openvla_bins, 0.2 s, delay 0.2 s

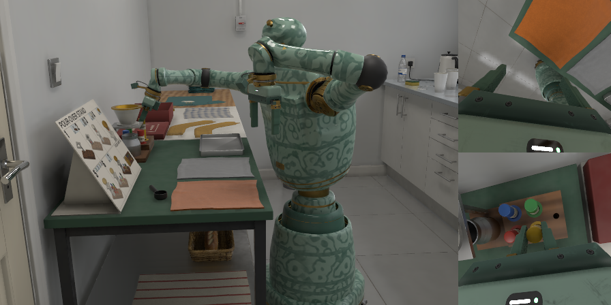R -374 -127 1995, -41 89 20, -6 -25 97, 27. L 103 -75 1367, 2 97 26, -43 -22 87, 110. Base. Camera 492, -2 -97 -25

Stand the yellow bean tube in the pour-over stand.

128 132 129 128 128 128 34 128 128 128 128 128 128 255 128 128 128
